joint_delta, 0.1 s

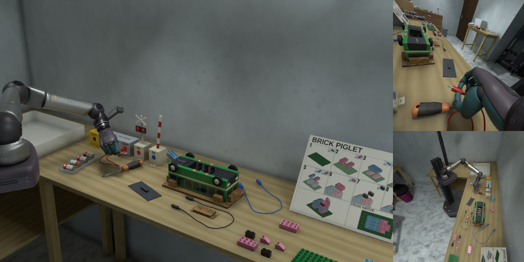R joints -80 86 -66 78 27 71 133, 507 220 84, 34 -21 -91, -20 -97 15, 2, tips 18 34 106, 18 57 108, 7 45 63, -10 43 56, -22 42 51. Torso joints 761. Base. Camera 80 -1593 943, 37 85 -37, 92 -40 0

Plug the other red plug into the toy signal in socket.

R468512507520469370415498t501512494i502488493m500500500r500500500l500500500 B500500500
